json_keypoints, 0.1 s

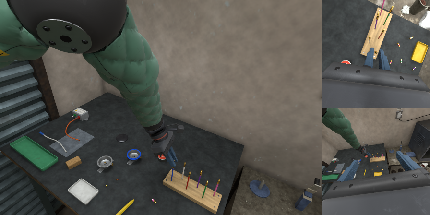R 635 -122 560, 53 78 -34, 83 -55 5, 110. L 785 340 145, 44 -23 -87, -47 -88 0, 15. Camera 648 -154 727, 12 83 -54, 99 -11 6
{"right": {"points": [571.8, -215.3, 601.3, 581.1, -86.5, 557.4, 689.6, -157.8, 563.5]}, "left": {"points": [732.1, 367.8, 249.1, 776.6, 324.5, 144.9, 793.0, 355.3, 145.0]}}

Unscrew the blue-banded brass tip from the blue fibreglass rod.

{"right": {"points": [572.4, -214.9, 601.2, 581.6, -86.0, 557.2, 690.2, -157.2, 563.2]}, "left": {"points": [747.3, 385.6, 248.0, 773.3, 329.4, 143.8, 799.6, 352.2, 143.8]}}
